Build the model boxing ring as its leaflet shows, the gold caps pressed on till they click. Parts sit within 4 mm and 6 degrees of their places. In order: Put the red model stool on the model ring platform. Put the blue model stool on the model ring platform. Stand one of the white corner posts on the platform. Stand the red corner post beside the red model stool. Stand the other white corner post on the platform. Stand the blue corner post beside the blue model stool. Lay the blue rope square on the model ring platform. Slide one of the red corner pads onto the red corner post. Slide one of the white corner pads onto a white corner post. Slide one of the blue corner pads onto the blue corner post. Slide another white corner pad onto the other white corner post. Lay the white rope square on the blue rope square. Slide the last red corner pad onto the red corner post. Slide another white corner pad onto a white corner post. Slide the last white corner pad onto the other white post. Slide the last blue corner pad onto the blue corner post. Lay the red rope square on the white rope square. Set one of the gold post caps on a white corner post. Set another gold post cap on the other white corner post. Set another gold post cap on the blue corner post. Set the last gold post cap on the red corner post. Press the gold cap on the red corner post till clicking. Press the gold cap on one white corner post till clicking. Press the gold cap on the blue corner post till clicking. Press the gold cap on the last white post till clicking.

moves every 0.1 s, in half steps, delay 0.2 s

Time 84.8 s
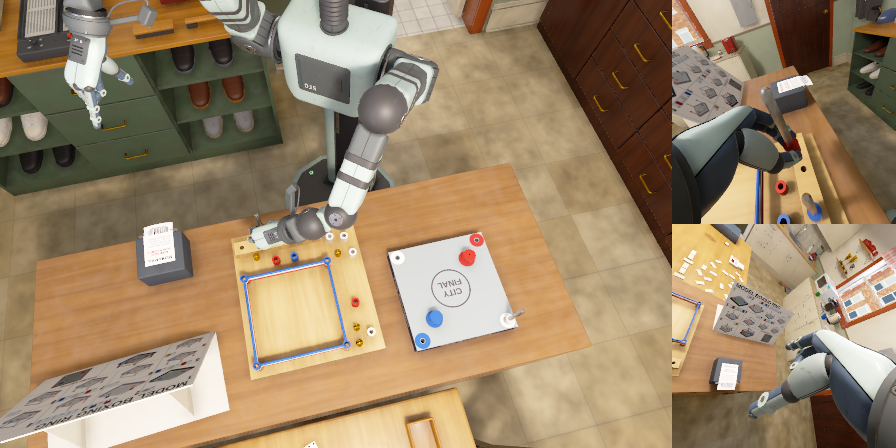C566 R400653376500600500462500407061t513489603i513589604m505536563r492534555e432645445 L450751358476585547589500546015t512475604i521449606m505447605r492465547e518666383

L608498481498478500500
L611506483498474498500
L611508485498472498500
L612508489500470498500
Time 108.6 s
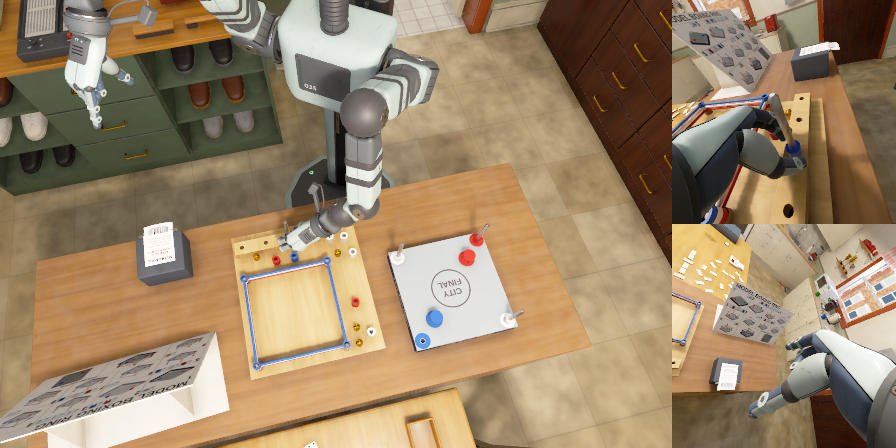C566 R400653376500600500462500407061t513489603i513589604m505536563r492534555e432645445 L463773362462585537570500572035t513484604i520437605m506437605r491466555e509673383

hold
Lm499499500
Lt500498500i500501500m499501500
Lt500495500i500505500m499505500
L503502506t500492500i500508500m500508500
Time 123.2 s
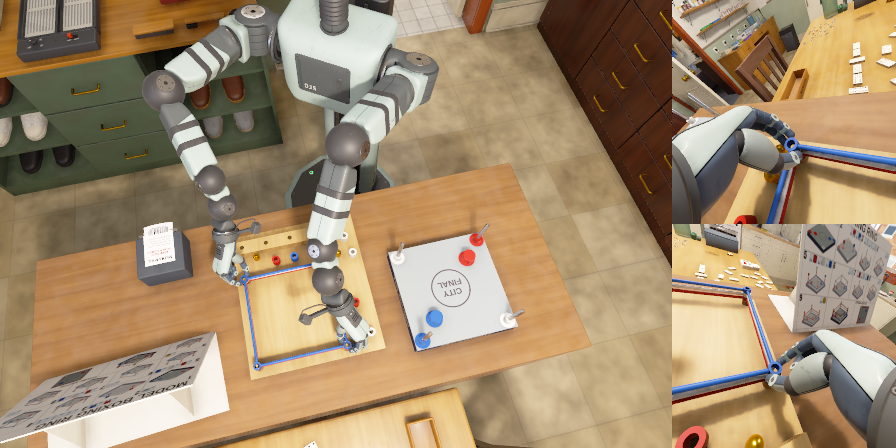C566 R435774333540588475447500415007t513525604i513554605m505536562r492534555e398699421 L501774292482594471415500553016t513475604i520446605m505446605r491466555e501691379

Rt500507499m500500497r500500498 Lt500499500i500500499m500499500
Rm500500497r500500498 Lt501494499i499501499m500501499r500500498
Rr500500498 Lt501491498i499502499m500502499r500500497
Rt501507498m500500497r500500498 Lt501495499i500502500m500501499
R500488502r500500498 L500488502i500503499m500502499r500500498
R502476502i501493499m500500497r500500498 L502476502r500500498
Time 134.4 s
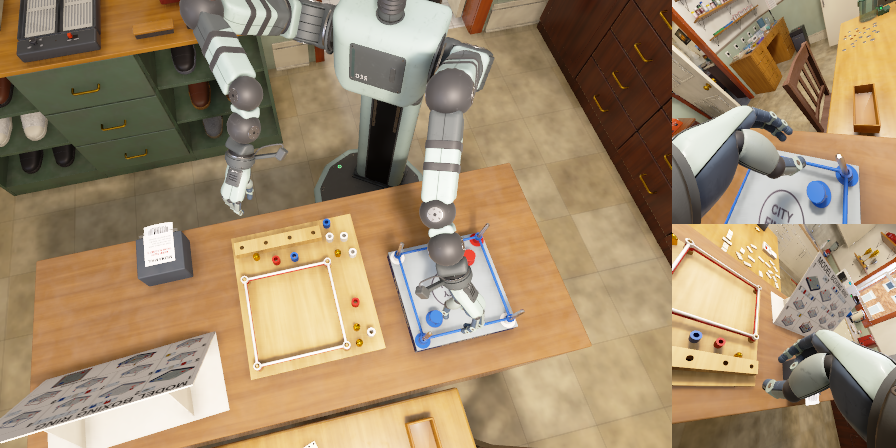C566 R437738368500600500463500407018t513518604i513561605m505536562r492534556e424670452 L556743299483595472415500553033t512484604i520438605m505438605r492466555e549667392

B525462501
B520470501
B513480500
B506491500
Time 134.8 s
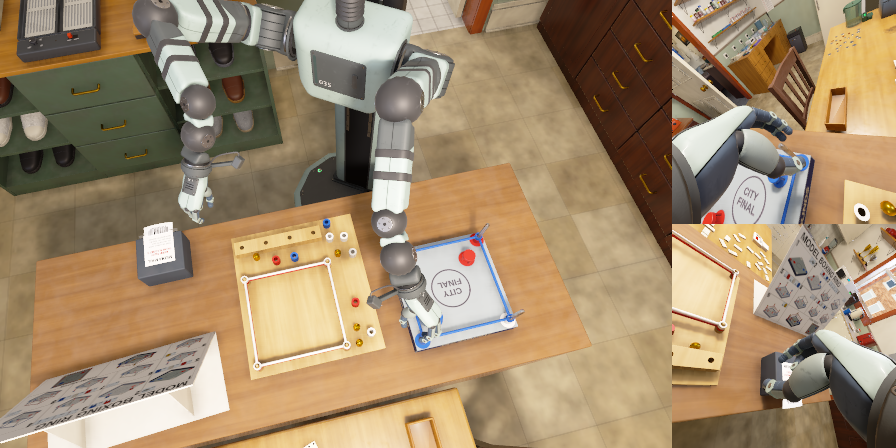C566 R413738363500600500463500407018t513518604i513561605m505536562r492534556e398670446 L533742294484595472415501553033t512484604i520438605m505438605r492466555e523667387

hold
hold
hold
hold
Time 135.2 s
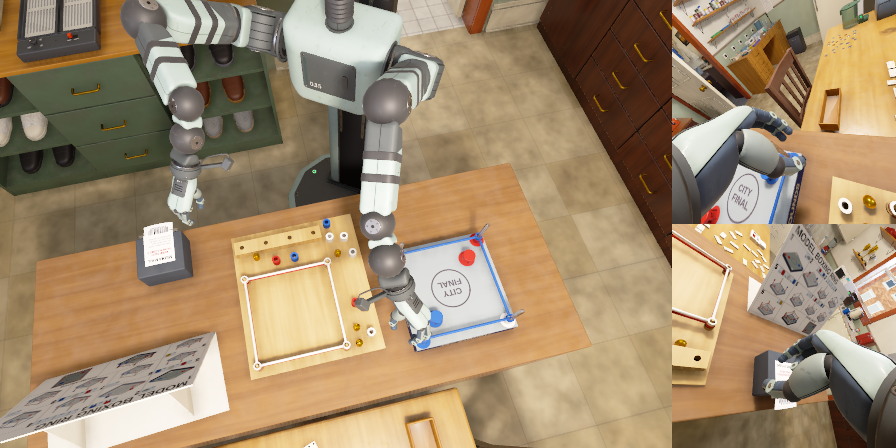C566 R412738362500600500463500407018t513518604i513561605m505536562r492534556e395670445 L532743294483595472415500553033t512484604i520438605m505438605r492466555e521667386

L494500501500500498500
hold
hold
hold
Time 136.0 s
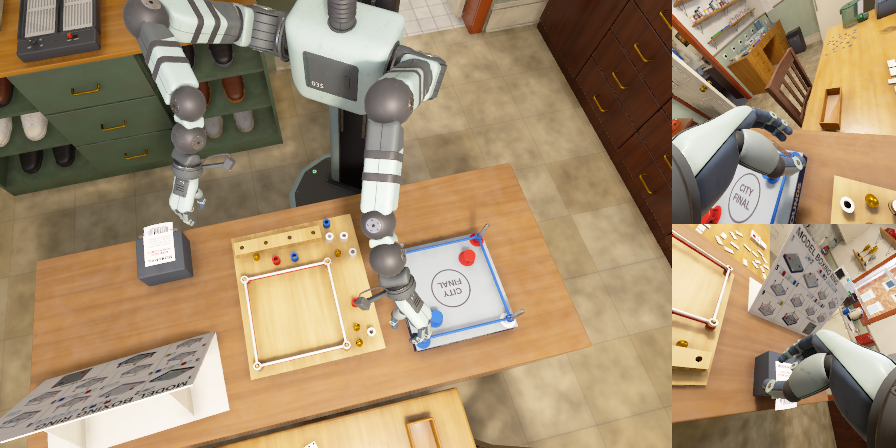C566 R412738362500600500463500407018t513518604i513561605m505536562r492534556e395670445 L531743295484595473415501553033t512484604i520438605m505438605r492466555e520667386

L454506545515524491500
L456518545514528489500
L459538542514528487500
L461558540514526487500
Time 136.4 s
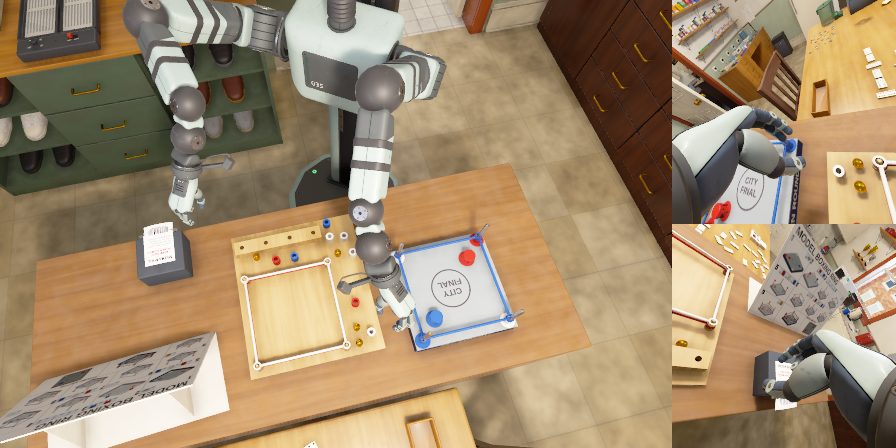C566 R412738362500600500463500407018t513518604i513561605m505536562r492534556e395670445 L521745304487598485426501567033t512484604i520438605m505438605r492466555e515664392

L457574541514526487500e476528490
L457582543512526488500e483532485
L459576540510522488500e490532481
L466566537506516491500e494532481
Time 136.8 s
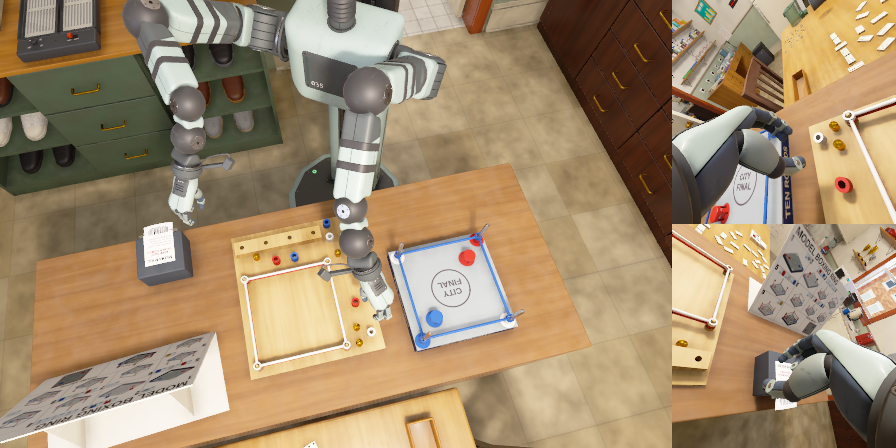C566 R412738362500600500463500407018t513518604i513561605m505536562r492534556e395670445 L513757311494600495439500579033t512484604i520438605m505438605r492466555e511667392

L477546527503510495500e495526485
L487528519502506498500
L496510509
hold
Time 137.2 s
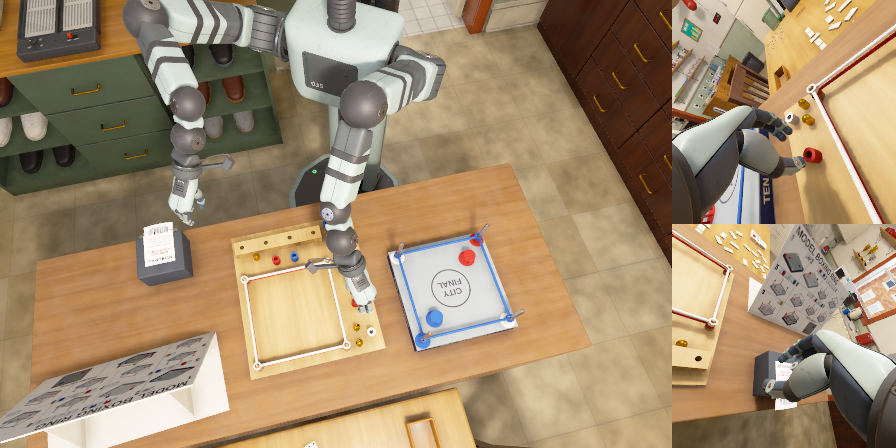C566 R412738362500600500463500407018t513518604i513561605m505536562r492534556e395671445 L507770318500600500448500585033t512484604i520438605m505438605r492466555e508673389

hold
L503506504
L503516504502500500500
L503530504
L502538502500500500500
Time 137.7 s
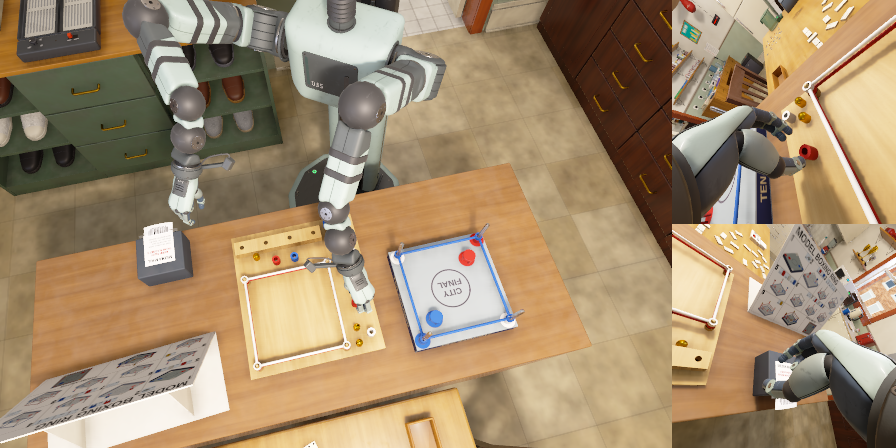C566 R412738362500600500463500407018t513518604i513561605m505536562r492534556e395670445 L507771319500600500448500585033t512484604i520438605m505438605r492466555e508674389

L502534502
L502522502
L503510504
hold
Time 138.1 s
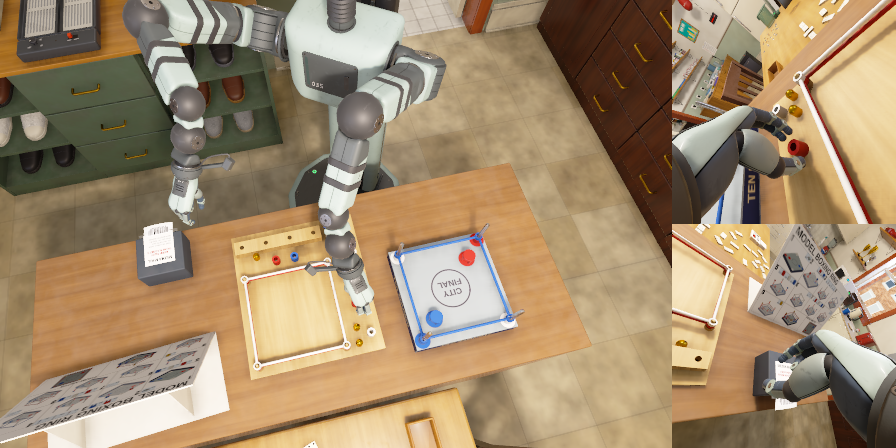C566 R412738362500600500463500407018t513518604i513561605m505536562r492534556e395671445 L507778319500600501448500585033t512484604i520438605m505438605r492466555e507678387

hold
L500498502
Lt501498500i500501500m500501500
Lt501495500i500505500m500505500
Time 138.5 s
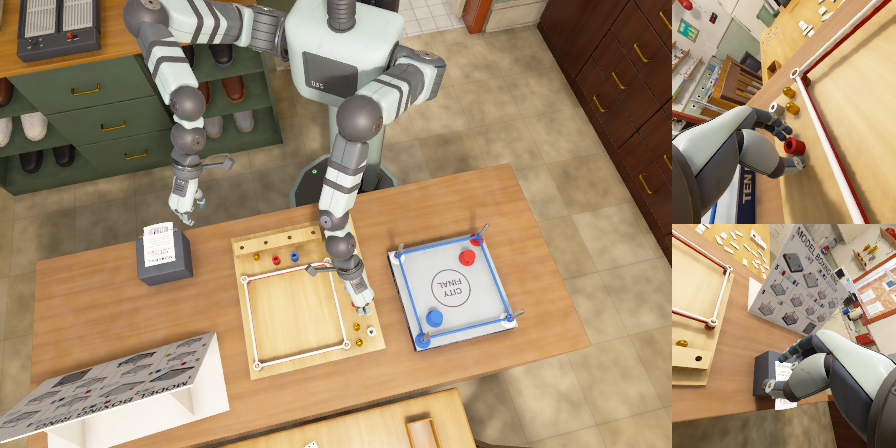C566 R412738362500600500463500407018t513518604i513561605m505536562r492534556e395670445 L507779319500600500448500585033t512484604i520438605m505438605r492466555e507679386

L500498502t501491500i500508500m500508500
Lt500489500i500510500m500510500
L500498502t500498500i500501500m500501500
Lt500494498i499503499m500502499r500500499
Lt501491497i499504499m500504498r500500497
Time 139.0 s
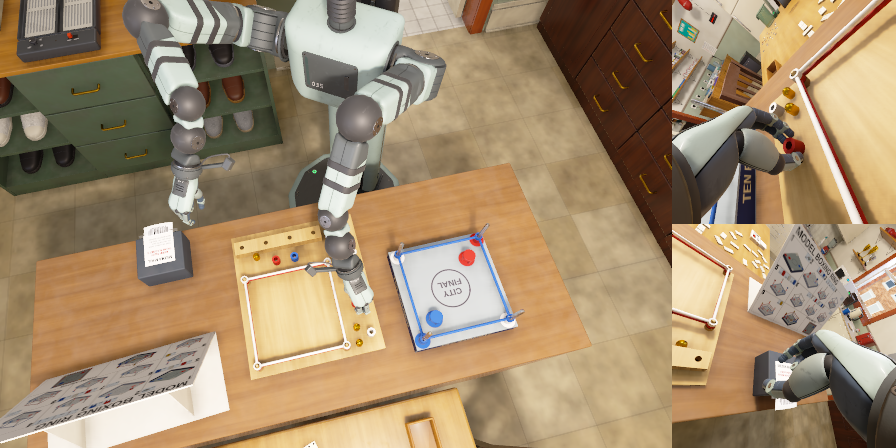C566 R412738362500600500463500407018t513518604i513561605m505536562r492534556e395670445 L506779319500600500448500585019t513476605i520445605m505445605r492466555e507679386

Lt501489497i499506499m500506499
Lm500506499
Lr500500498
L502496502r500500498
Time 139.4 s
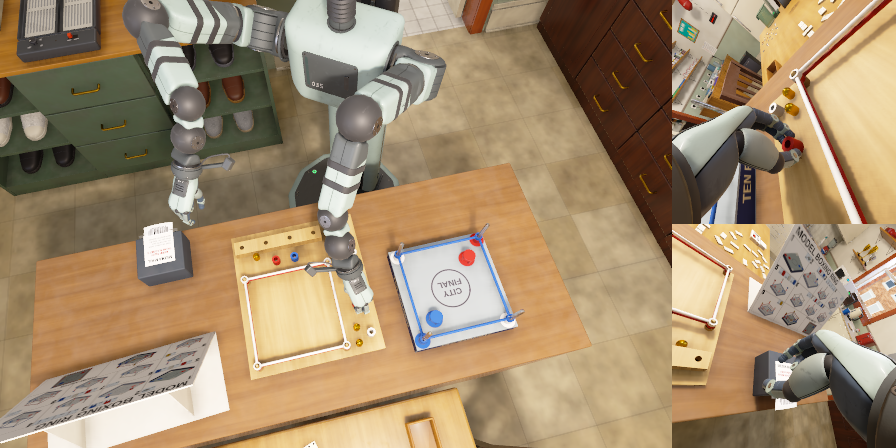C566 R412738362500600500463500407018t513518604i513561605m505536562r492534556e395670445 L506779319500600500448500585014t513473604i520447605m505446605r492466553e507679386

L502488502r500500498
L506476501r500500498
L518460497500502500500
L535450491500504500500r500499498
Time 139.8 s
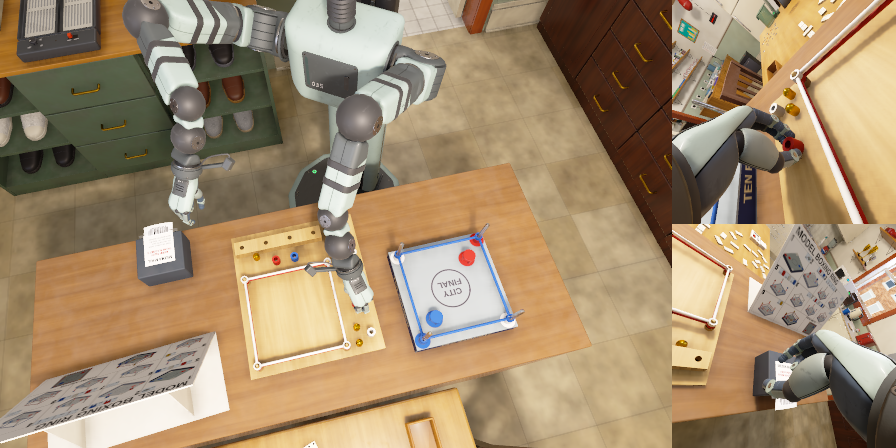C566 R412738362500600500463500407018t513518604i513561605m505536562r492534556e395670445 L506778319500600500448500585014t513473604i519447605m506446605r492466551e507677387

L561448486500510500500
L583454484500514500500
L595458486500518500500r500499498
L600458489500520502500
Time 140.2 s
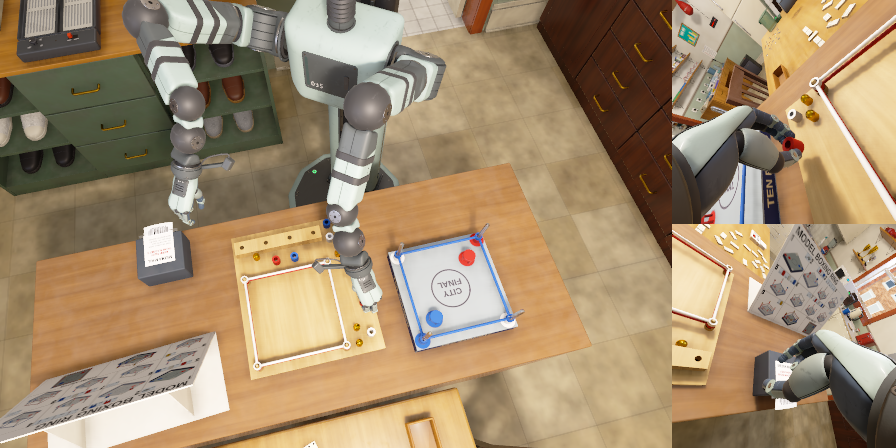C566 R411738362500600500463500407018t513518604i513561605m505536562r492534556e395670445 L513769317500600500451500587014t513473604i519447605m506446605r492466549e512671388

L601456495500524502500
L602456503500528500500
L600458514500532500500
L598458522500534500500
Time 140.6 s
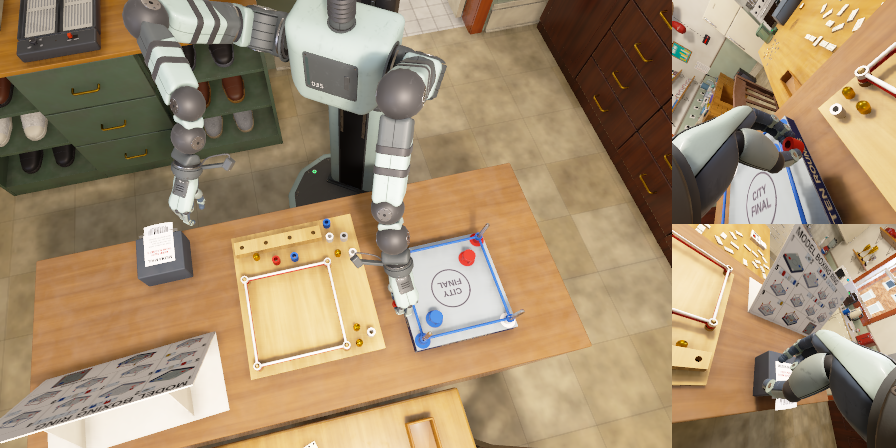C566 R412738362500600500463500407018t513518604i513561605m505536562r492534556e395671445 L536759315500600501467499594014t513473604i519447605m506446605r491465547e532659389

L596456533500536500500
L591456542500536500500
L585456551500536500500
L580458558500536500500
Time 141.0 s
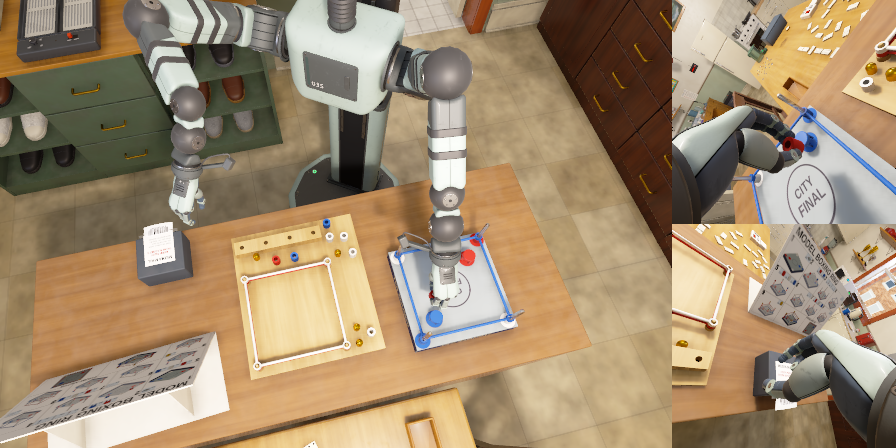C566 R412738362500600500463500407018t513518604i513561605m505536562r492534556e395671445 L554752318500600501488499599014t513473604i519447605m506446605r491465547e547653393

L574458567500536498500e552478549
L567460575500534498500e518480539
L560460582500530500500e497482529
L553464586500526500500e492486520
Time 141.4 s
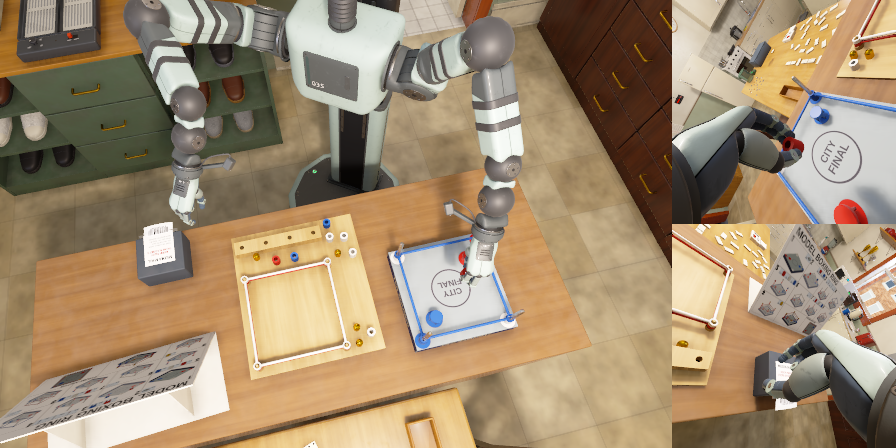C566 R412738362500600500463500407018t513518604i513561605m505536562r492534556e395671445 L571743330500600500514500599014t513473604i519447605m506446605r491465547e562648404

R498500502 L546476583500520500500e492492510
L540494582500516500500e498500498
L532518573502514500500e503512481
L524534561502510500500e506520466
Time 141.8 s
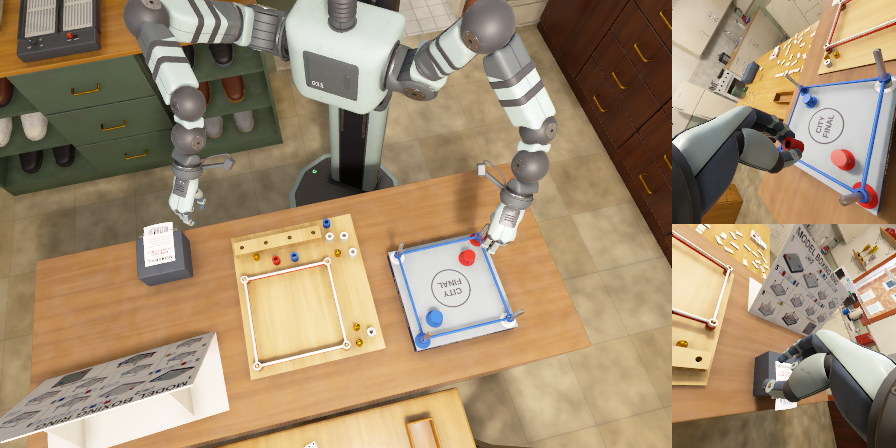C566 R412738362500600500463500407018t513518604i513561605m505536562r492534556e395670445 L583736347500600500533500595014t513473604i519447605m506446605r491465547e562644409

L514534542e508522466
L509524525500502500500e505516473
L502512512e503510485
Le501506494
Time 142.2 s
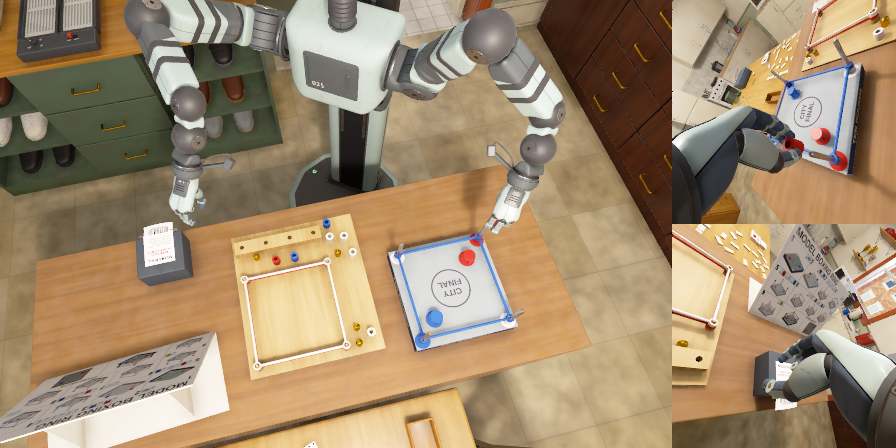C566 R412738362500600500463500407018t513518604i513561605m505536562r492534556e395671445 L588742360500600500540500592014t513473604i519447605m506446605r491465547e563647405

hold
hold
L500498502
hold
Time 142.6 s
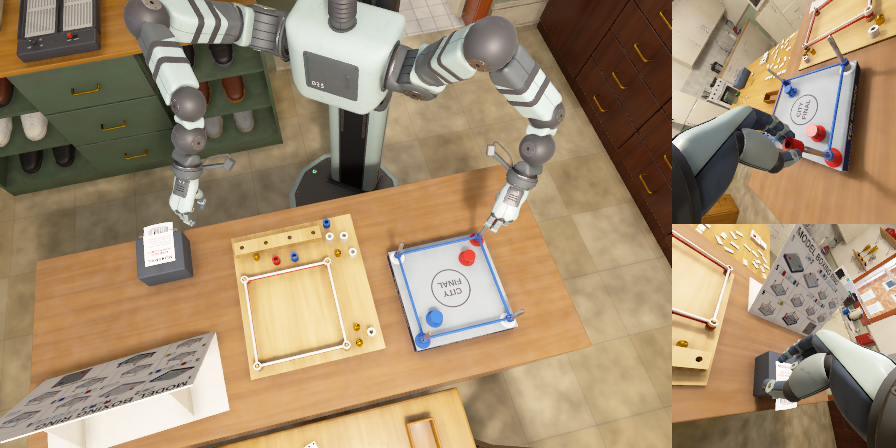C566 R412738362500600500463500407018t513518604i513561605m505536562r492534556e395671445 L588743361500600500540500592014t513473604i519447605m506446605r491465547e563648403

L500502502498500502500
L499508504494500503500t500491498m499506498r500499500e510510490
L499512504493500503500e509514484
L499516504e506516478
L498518502e504516479
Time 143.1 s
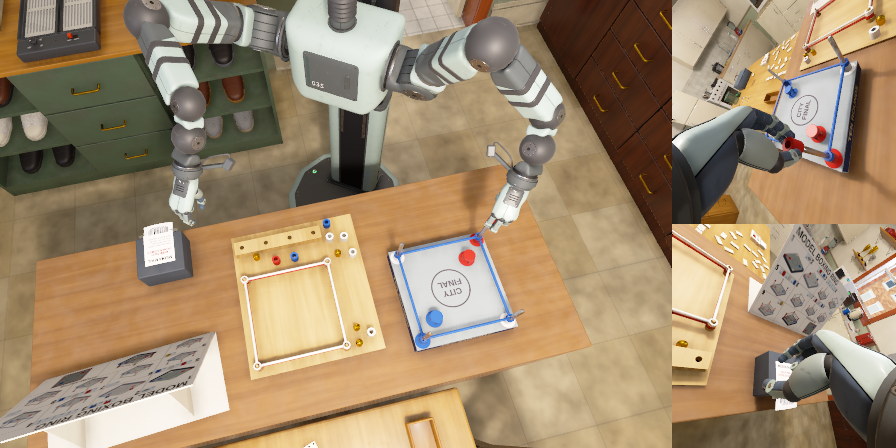C566 R412738362500600500463500407018t513518604i513561605m505536562r492534556e395671445 L588744361499600499540502592014t513473604i519447605m505446605r491464547e564649403

L500520502
L498526502
L500536502
L501544504
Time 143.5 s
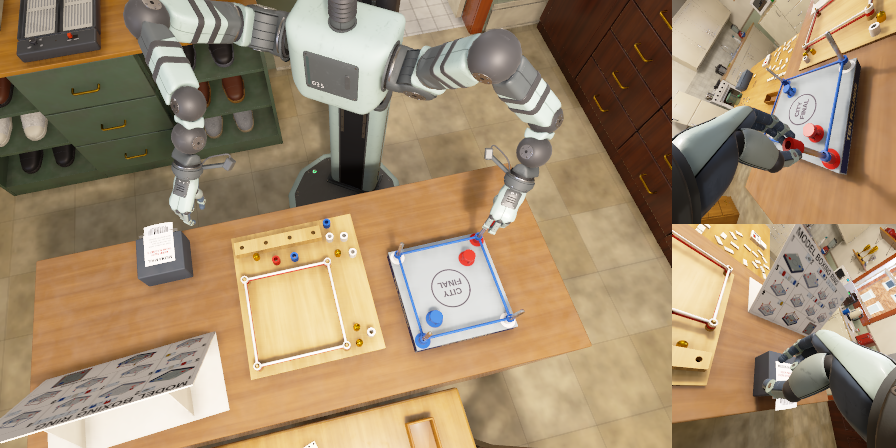C566 R412738362500600500463500407018t513518604i513561605m505536562r492534556e395671445 L588748361498600497540504592014t513473604i519447605m505447605r491464547e566652399

L501546504
L498546502
L498546502
L499538504
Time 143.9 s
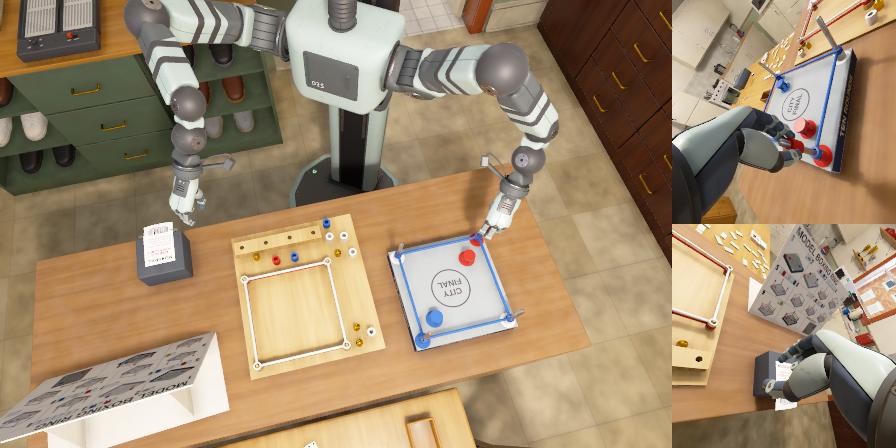C566 R412738362500600500463500407018t513518604i513561605m505536562r492534556e395671445 L588757361498600497540504592014t513473604i519447605m505447605r491464547e570657395

L501522504
L500508502
L498502502
hold
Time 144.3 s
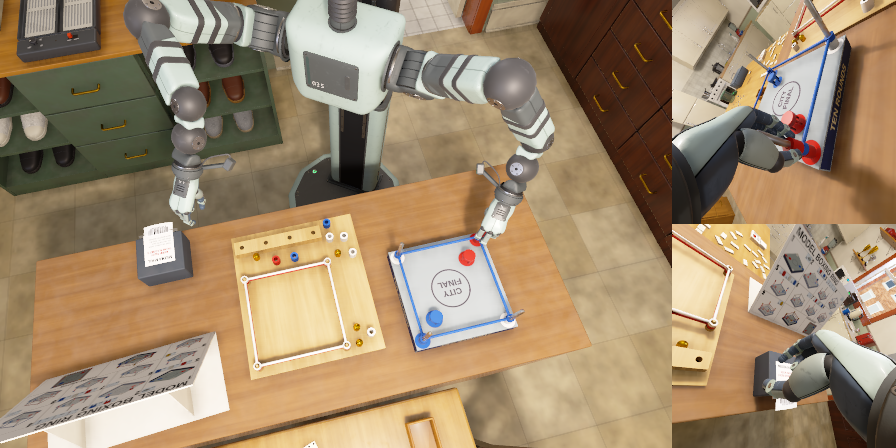C566 R412738362500600500463500407018t513518604i513561605m505536562r492534556e395671445 L588765361498600497540504591014t513473604i519447605m505447605r491464547e575662392

Lt499491497m500505497
hold
Lt500495499i500502500m500503499
Lt501500500i500499500m500500501
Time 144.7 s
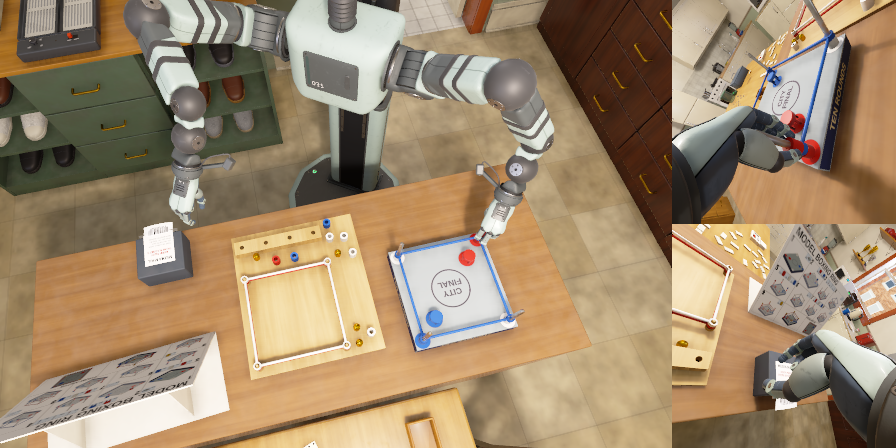C566 R412738362500600500463500407018t513518604i513561605m505536562r492534556e395671445 L588765361498600497540504592014t513473604i519447605m505447605r491464547e575662392

L500500502t501501500
Lm500499500
Lt500501500i500499500
L498498502t500501500i500498500m500498500
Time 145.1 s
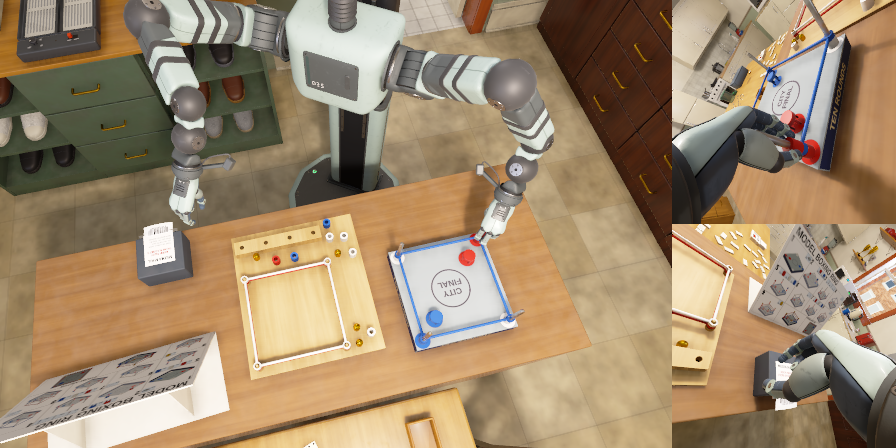C566 R412738362500600500463500407018t513518604i513561605m505536562r492534556e395671445 L588765361498600497540504592016t513474604i520446605m505446606r491464547e575662392

Lt500506500i500495500m500495500
L499496504t500508500i500492500m500493500r500501504
L499490504i500494500r500502505
L498478502r500502506
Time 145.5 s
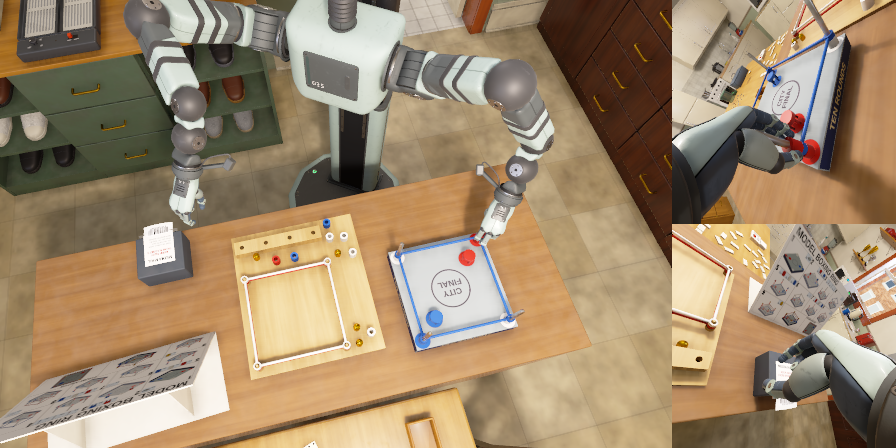C566 R412738362500600500463500407018t513518604i513561605m505536562r492534556e395671445 L588766361498600497540504592022t513478604i520443605m505443605r491464547e575662392

L498458502r500501505
L500434502
L498420500r500500502
L495420497
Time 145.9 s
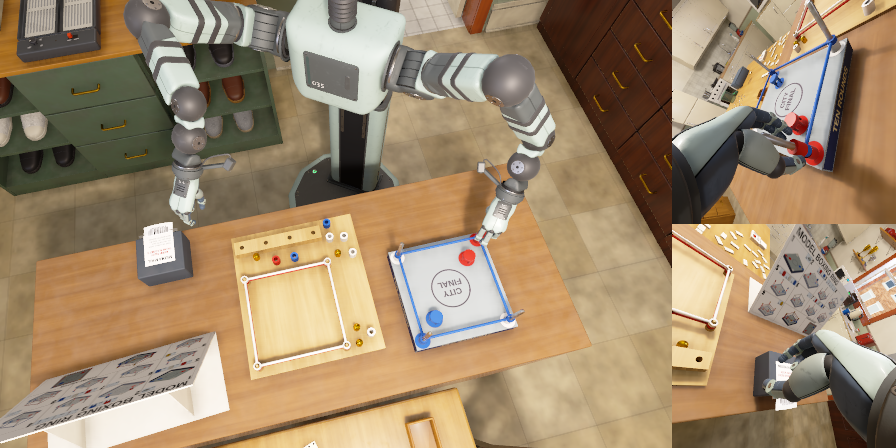C566 R412738362500600500463500407018t513518604i513561605m505536562r492534556e395671445 L588761361498600497540504592032t513483604i520438605m505438605r492466553e573659394

L488430482r500500501
L480440457
L469456433500502500500m501500500
L458470416
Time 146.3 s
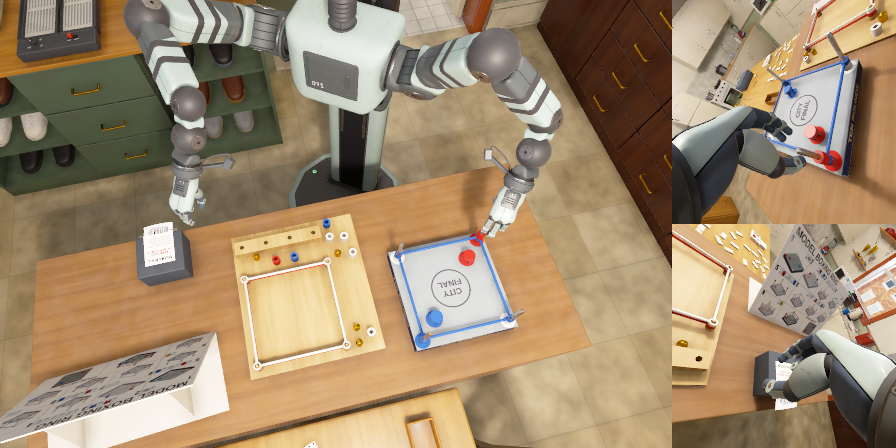C566 R412738362500600500463500407018t513518604i513561605m505536562r492534556e395671445 L587746359498600497540504592033t513483604i520438605m505438605r492466555e564651400

L448488408e459516467
L444506409500502500500e462526458
L437520414
L432528421500502500500
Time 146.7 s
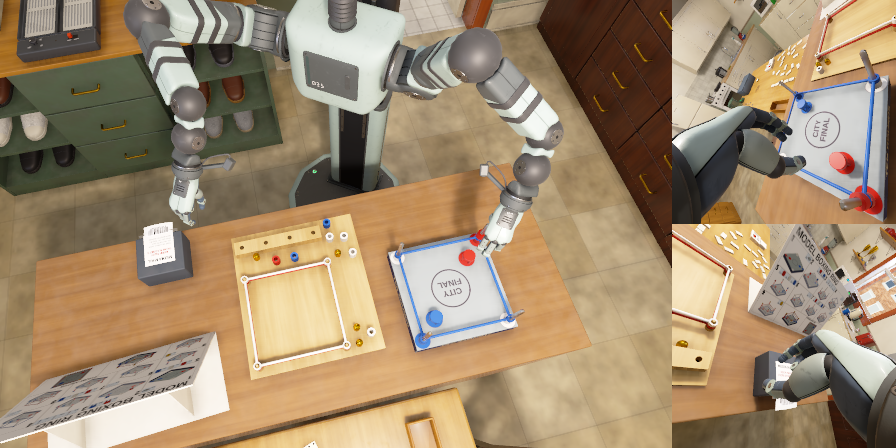C566 R412738362500600500463500407018t513518604i513561605m505536562r492534556e395671445 L579739342499600497541503591033t513483604i520438605m506438605r492466555e555651397

L426534431
L419538440500504500500
L412540454
L405540473500504498500
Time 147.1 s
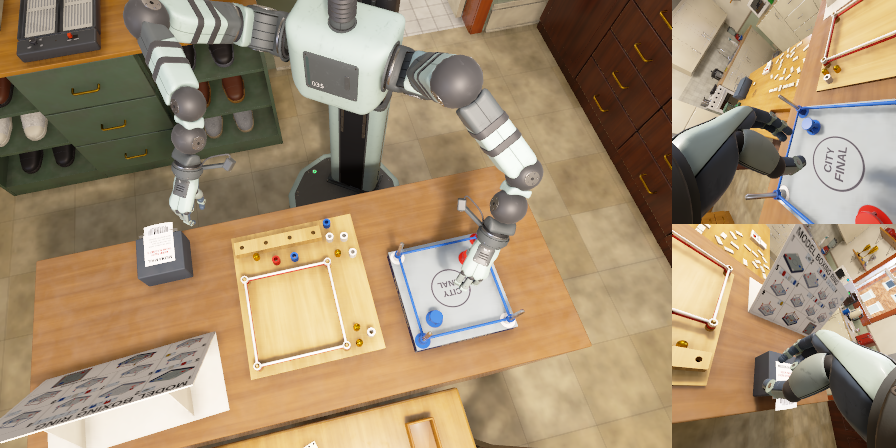C566 R412738362500600500463500407018t513518604i513561605m505536562r492534556e395671445 L565745325499600498542502591033t513483604i520438605m506438605r492466555e548658389

L402542496500504498500
L402542519
L403538537500502500500
L408536552500504500500e422510517
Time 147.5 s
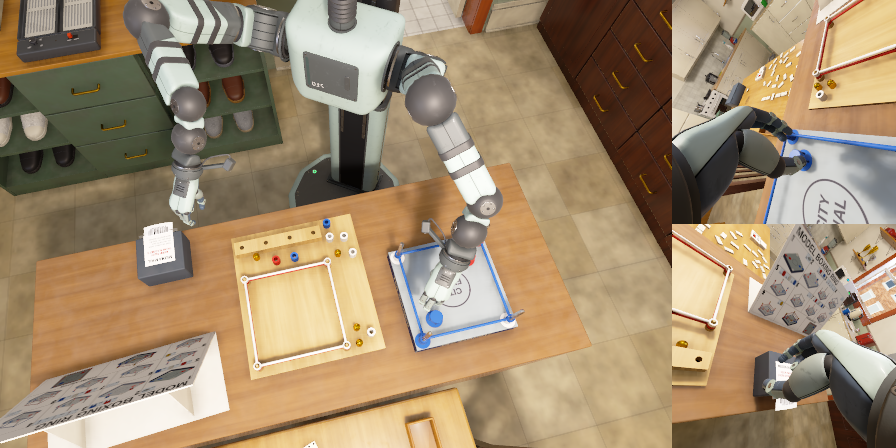C566 R412738362500600500463500407018t513518604i513561605m505536562r492534556e395671445 L546754318499600499545501589033t513483604i520438605m506438605r492466555e536663385

L417532565
L422532574502502500500
L427528579502502500500e456488535
L430526584e482476534
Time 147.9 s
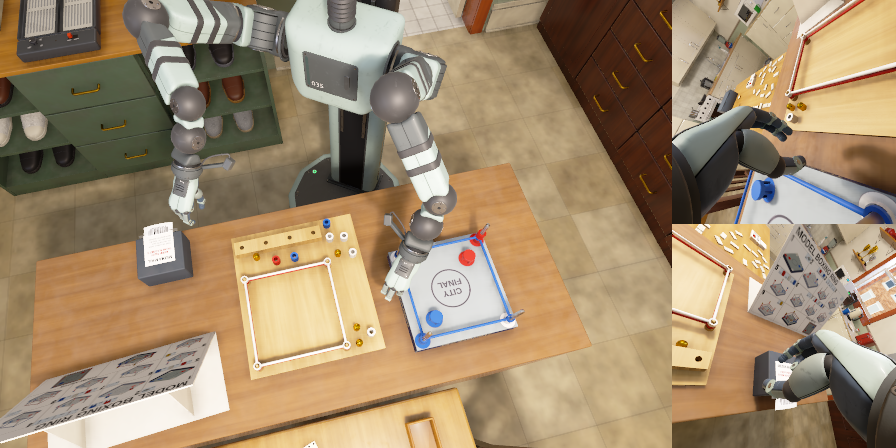C566 R412738362500600500463500407018t513518604i513561605m505536562r492534556e395670445 L526762327500600499547501588033t513483604i520438605m506438605r492466555e521664388

L438524583500502500500e495474529
L448520579e498480523
L461514562e499488516
L473508542e498494511
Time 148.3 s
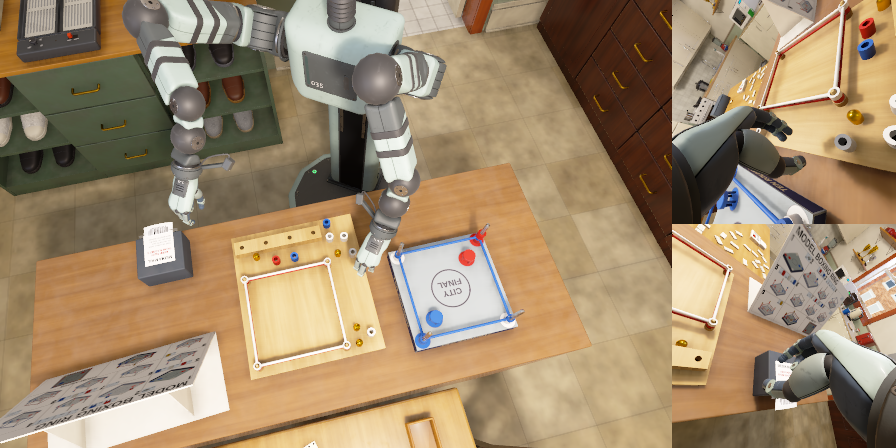C566 R412738362500600500463500407018t513518604i513561605m505536562r492534556e395670445 L510769346500600500548500588033t513483604i520438605m506438605r492466555e515659397

L486506523e499498504
L496502511
hold
hold
